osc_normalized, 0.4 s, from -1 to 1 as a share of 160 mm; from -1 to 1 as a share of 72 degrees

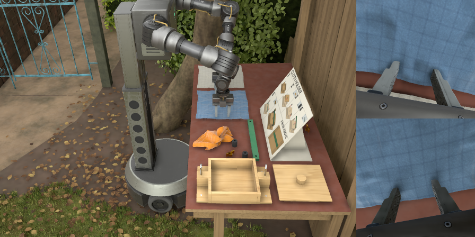R 403 -223 821, 0 0 -100, 100 3 0, 55. L 398 19 820, 0 0 -100, -100 -3 0, 56. Base. Camera 373 -1808 1968, -11 80 -59, 99 10 -5

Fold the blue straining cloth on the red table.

[0.001, 0.001, -0.039, 0.000, 0.000, 0.000, 0.01, -0.001, 0.001, -0.040, 0.000, 0.000, 0.000, -0.01, 0.000, 0.000, 0.000]
